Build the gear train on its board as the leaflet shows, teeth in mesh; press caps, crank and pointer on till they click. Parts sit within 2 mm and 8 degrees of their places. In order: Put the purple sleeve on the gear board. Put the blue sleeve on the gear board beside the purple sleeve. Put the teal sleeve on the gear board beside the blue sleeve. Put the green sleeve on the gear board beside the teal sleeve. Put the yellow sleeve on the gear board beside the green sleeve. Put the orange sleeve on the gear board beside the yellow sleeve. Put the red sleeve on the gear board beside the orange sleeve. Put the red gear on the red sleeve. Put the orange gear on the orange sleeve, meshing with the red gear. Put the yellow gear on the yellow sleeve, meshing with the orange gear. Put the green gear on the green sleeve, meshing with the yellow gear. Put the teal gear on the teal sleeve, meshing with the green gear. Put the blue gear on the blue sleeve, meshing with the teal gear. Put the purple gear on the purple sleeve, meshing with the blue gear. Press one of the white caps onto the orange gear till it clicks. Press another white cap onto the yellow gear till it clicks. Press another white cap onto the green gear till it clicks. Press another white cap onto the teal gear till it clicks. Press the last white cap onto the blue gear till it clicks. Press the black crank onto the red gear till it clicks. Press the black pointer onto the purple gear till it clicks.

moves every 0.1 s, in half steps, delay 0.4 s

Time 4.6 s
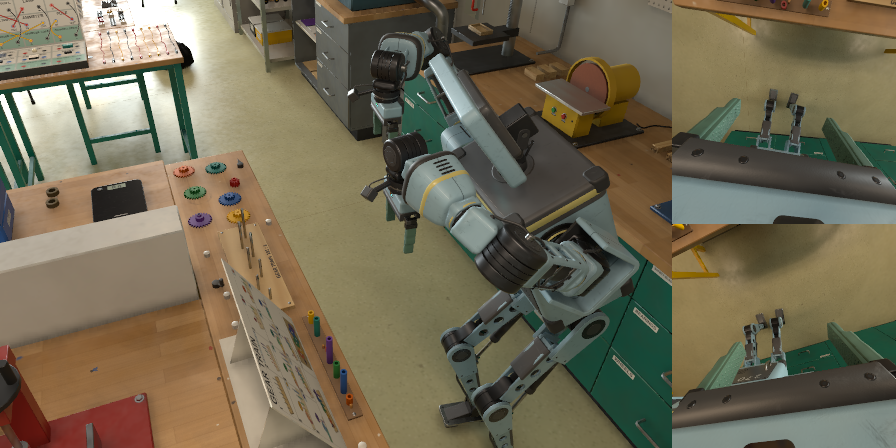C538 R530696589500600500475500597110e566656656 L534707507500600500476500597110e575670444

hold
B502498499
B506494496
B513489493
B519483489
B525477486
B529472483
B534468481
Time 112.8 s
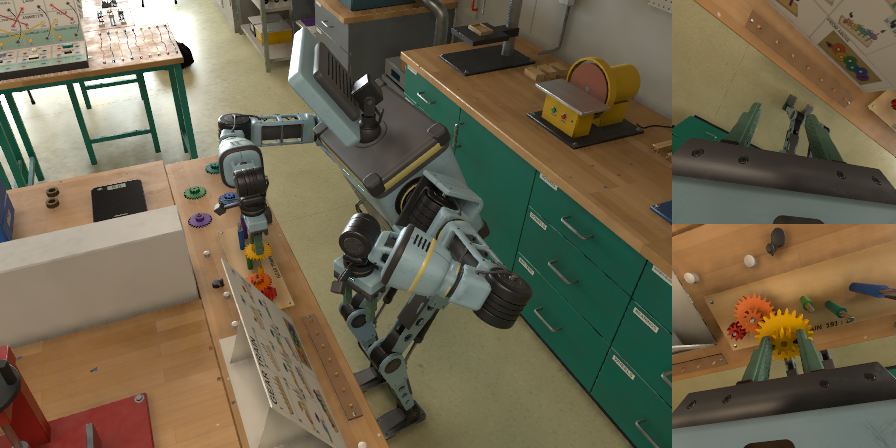C538 R444758550500600500467500594033e424707625 L510737476500600500431500572059e580707456

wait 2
R502500500
R502502500
R502508500
R500512500
R500512500
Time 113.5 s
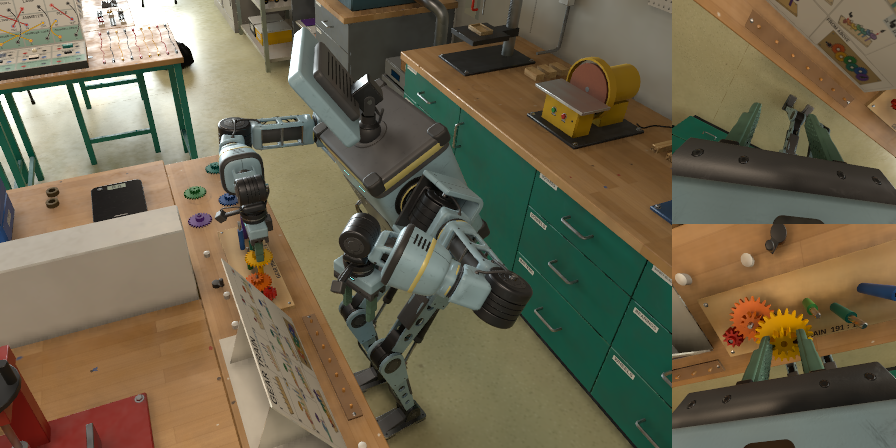C538 R444761550500600500467500594033e424709625 L510737476500600500431500572059e580707456

R500512502
R500512502
R500512500
R500510500
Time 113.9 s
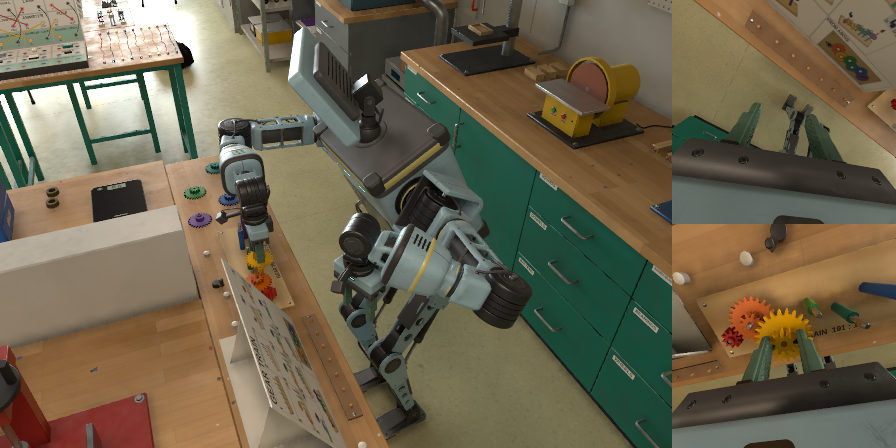C538 R444763550500600500467500594033e424710625 L510737476500600500431500572059e580707456

R500510500
R500512500
R500512500
R500510500
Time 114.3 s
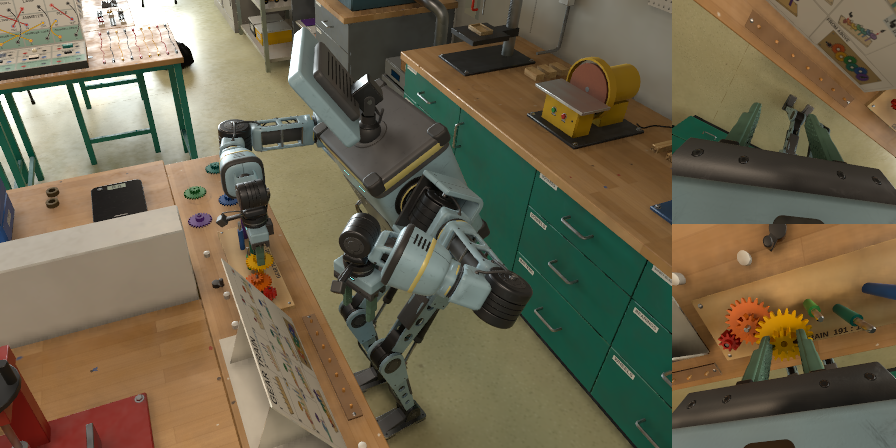C538 R444765550500600500467500594033e424711625 L510737476500600500431500572059e580707456

R500510500
R500512500
R500510500
hold
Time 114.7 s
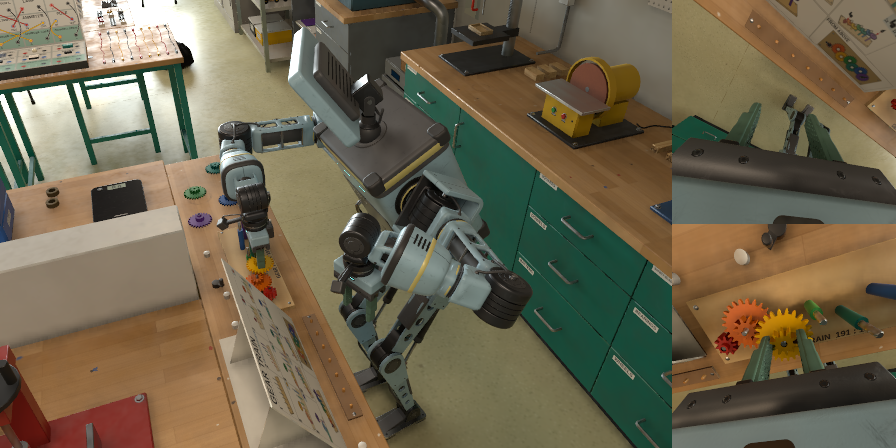C538 R444768550500600500467500594033e424713625 L510737476500600500431500572059e580707456

hold
R500502500500500500515
hold
hold
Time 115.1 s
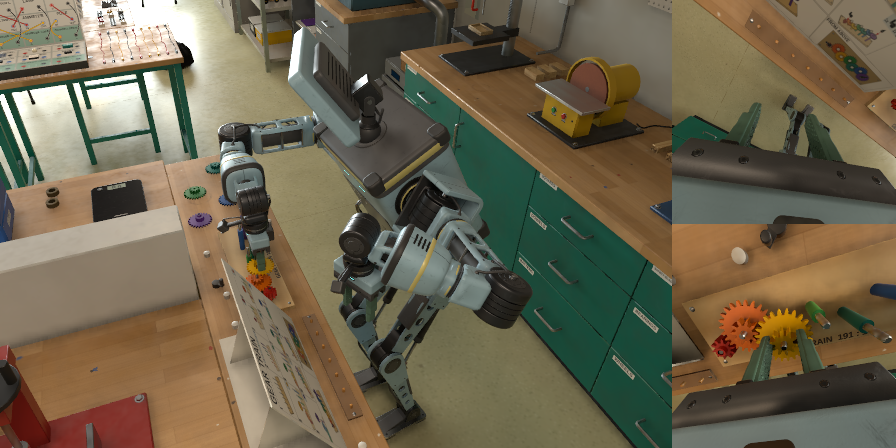C538 R444770550500600500467500594033e424714625 L510737476500600500431500572059e580707456

hold
R500494500
R498466502
R496436506e500460508
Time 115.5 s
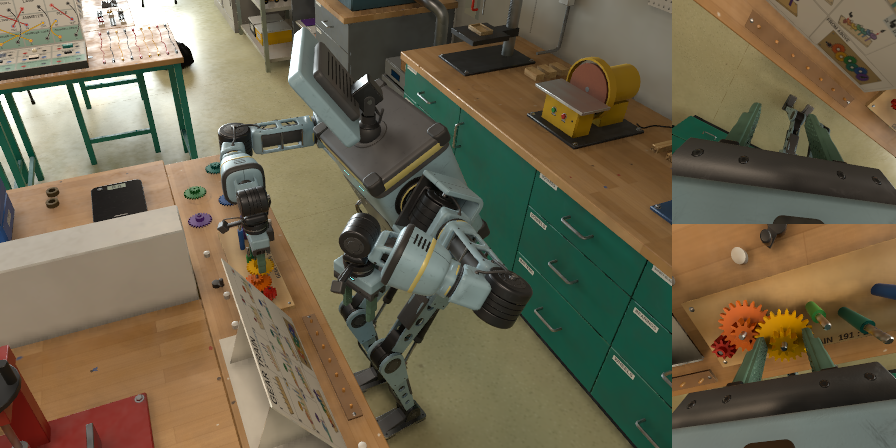C538 R444770550500600500467500594048e424714625 L510737476500600500431500572059e580707456

R486422526e496454526
R472424548500502500500e492456548
R458442568500504500500
R450464582500504500500
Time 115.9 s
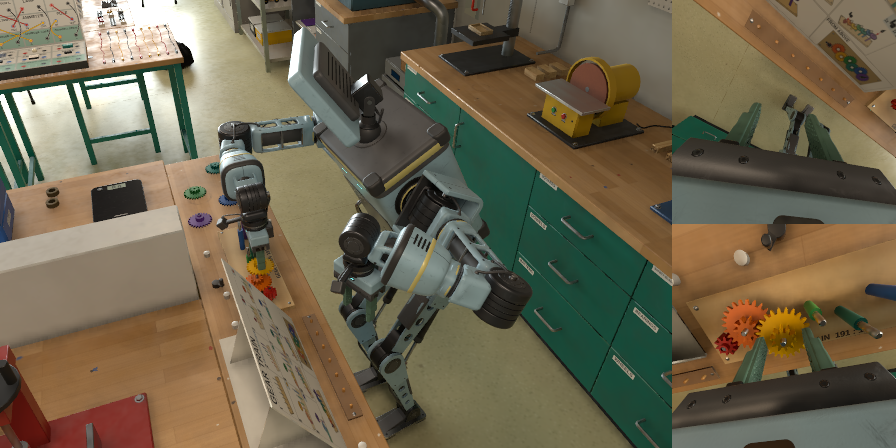C538 R444763551500600500467500594048e424710626 L510737476500600500431500572059e580707456

R444484590500504500500
R444498590500504500500
R444506590500506500500
R444510588
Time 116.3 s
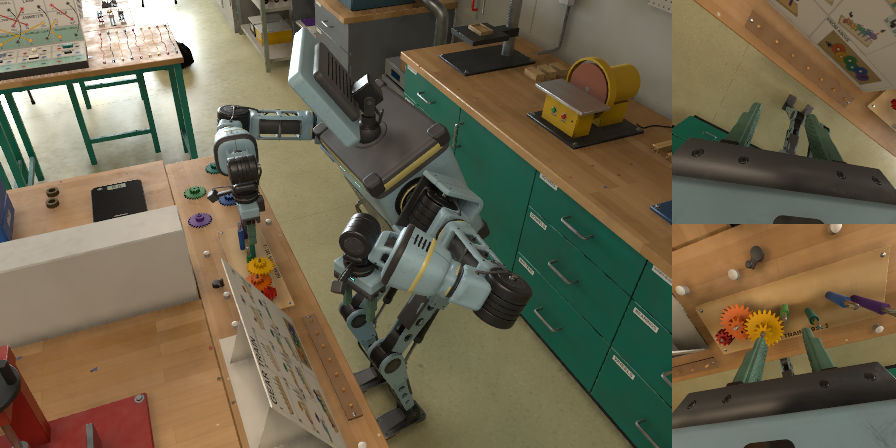C538 R435750564499600500469500595048e421703640 L510737476500600500431500572059e580707456

R444512588502504500500e512508590
R444514590502506500500
R444514590
R444516590500504498500
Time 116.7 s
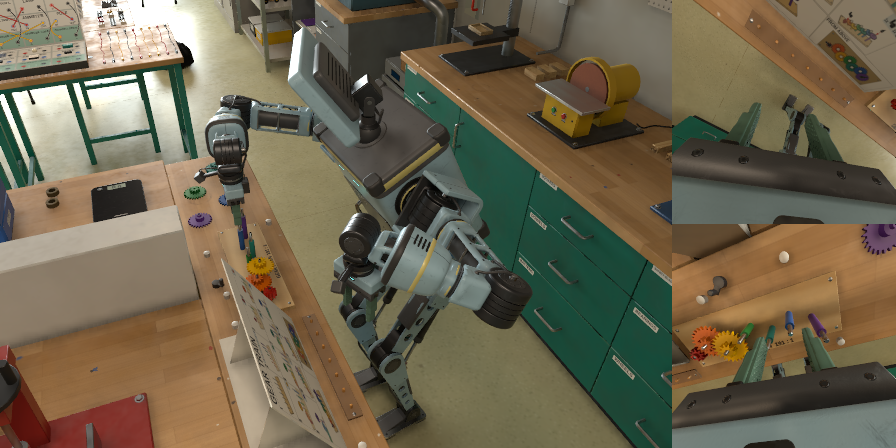C538 R423751583499600499472501596048e421706661 L510737476500600500431500572059e580707456

R444514588500506500500
R444516590
R442514590502504500500
R442512588500504500500e528502552
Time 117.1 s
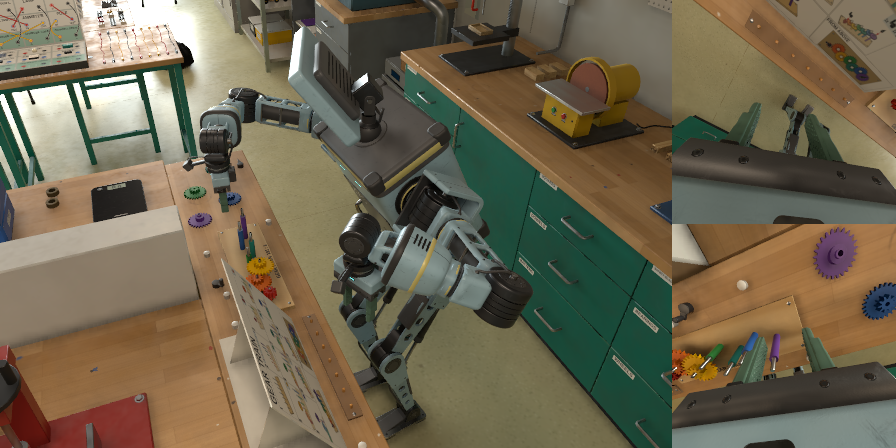C538 R411754603500600499475501597048e425709679 L510737476500600500431500572059e580707456

R444514588500506500500
R444514590
R444514588500504500500
R444516586500506502500
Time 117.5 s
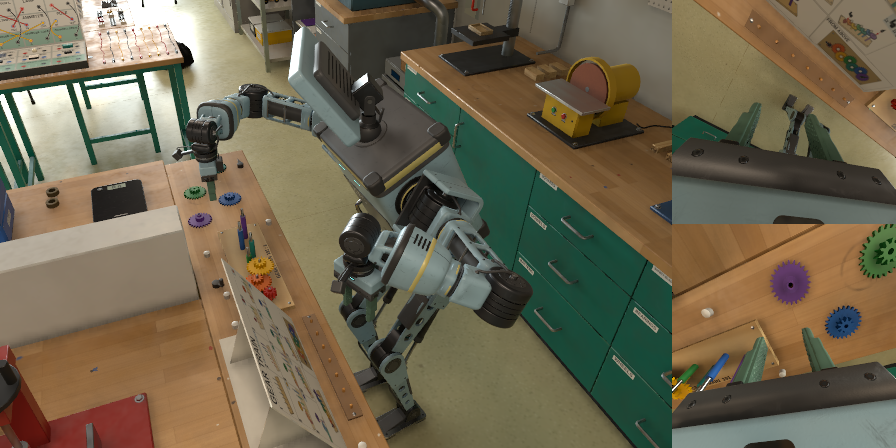C538 R399757622500600500479500598048e432711692 L510737476500600500431500572059e580707456

R444522588
R446530584500504500500
R454542572500504500500
R464550556
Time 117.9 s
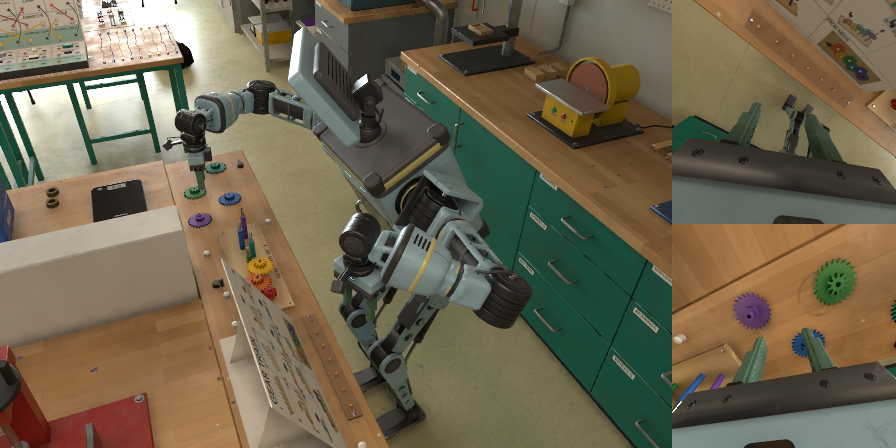C538 R387760642500600500482500598048e437713700 L510737476500600500431500572059e580707456

R478548534502502502500
R488540516
R496524504
R500508500500500500500
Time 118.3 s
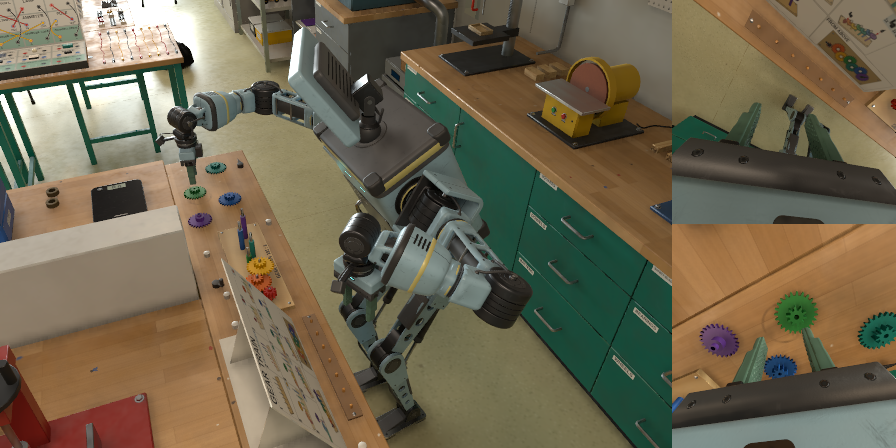C538 R377769657500600500484501599048e439716703 L510737476500600500431500572059e580707456

hold
hold
R502496502
R504498504
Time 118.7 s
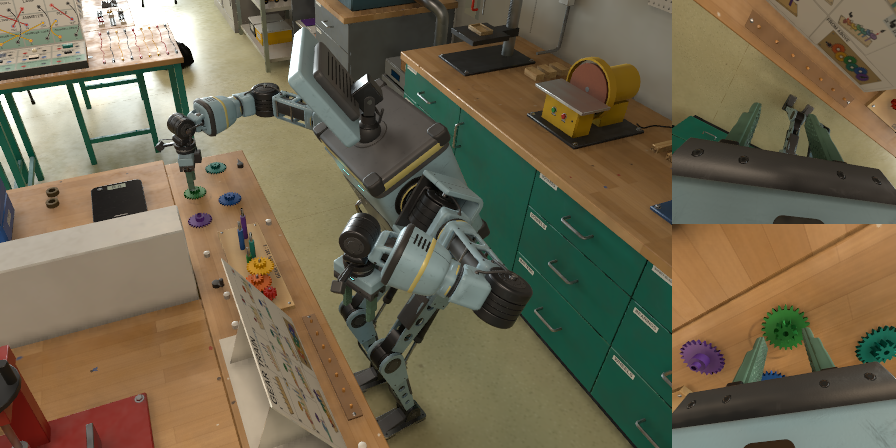C538 R376775659500600500485500599048e439717703 L510737476500600500431500572059e580707456

R504520504e500498502
R502544502500502500500
R500542500
R500528500
R498512500
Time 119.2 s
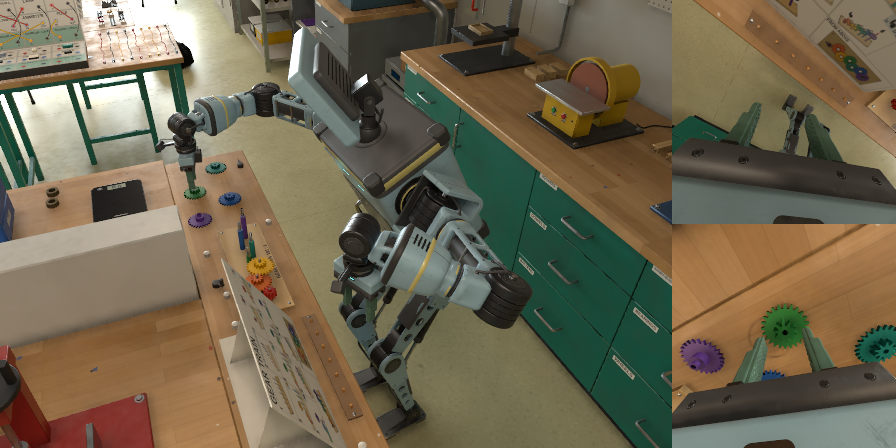C538 R376775660500600500485500599048e440717704 L510737476500600500431500572059e580707456

hold
R500500500
R500500500500500500474
hold
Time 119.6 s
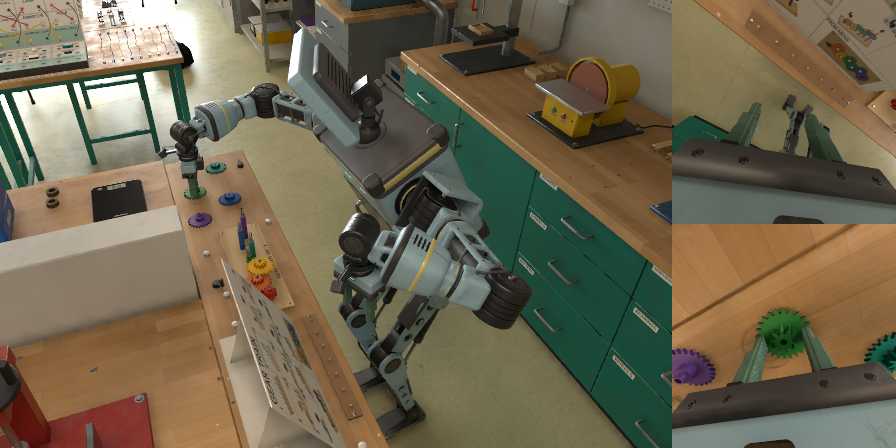C538 R376782660500600500486500599048e440719704 L510737476500600500431500572059e580708456

hold
hold
hold
hold
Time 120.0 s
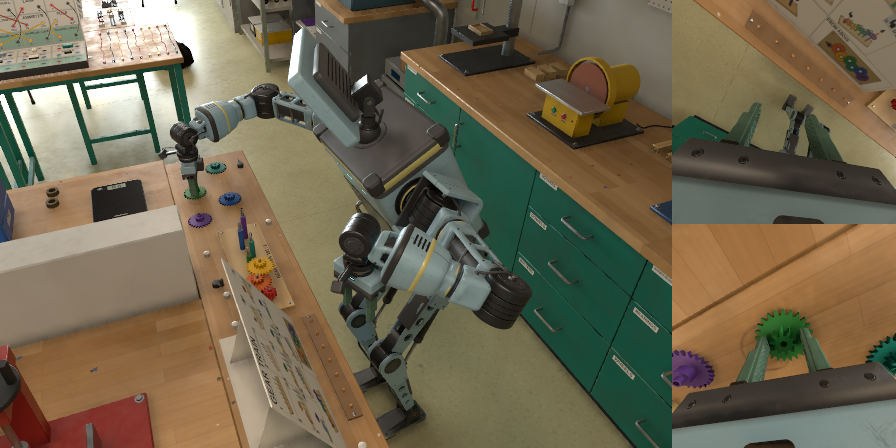C538 R376782660500600500486500599033e440719704 L510737476500600500431500572059e580708456

R504474496
R508446490500498500500
R518426472
R528422452500496500500
R538428432500494500500
R546442422500494498500
